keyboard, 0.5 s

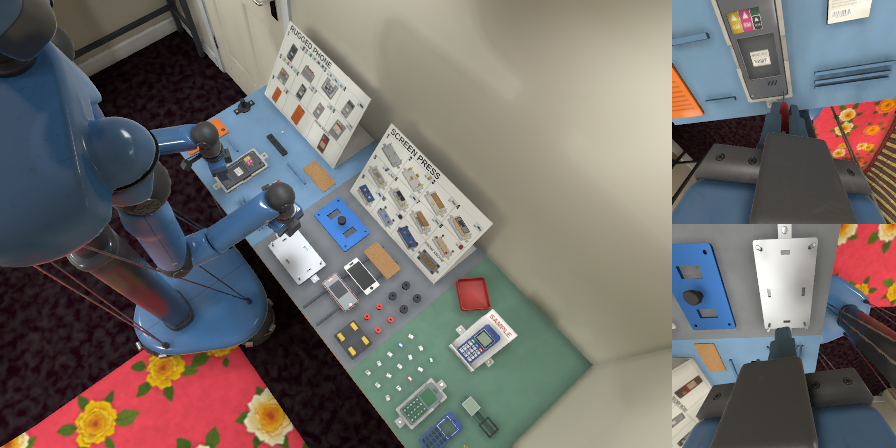R -140 1269 531, 0 100 -1, -68 0 -73, 0. L -368 1310 748, -1 100 0, 32 0 -95, 13. Base. Camera 1407, 0 92 40, 100 0 0

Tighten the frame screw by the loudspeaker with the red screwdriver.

L> r1 e17 x13
